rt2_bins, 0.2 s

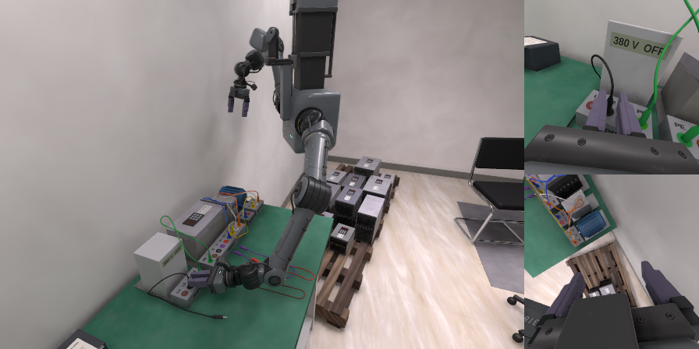R 313 -186 483, 18 5 -98, 61 -79 7, 94. L 553 504 79, 94 -29 -20, -30 -95 0, 19. Base. Camera 417 1217 817, -14 -88 -45, -99 17 -2

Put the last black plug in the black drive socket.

0 128 128 128 128 128 128 0 112 134 155 129 138 128 202 128 128 128
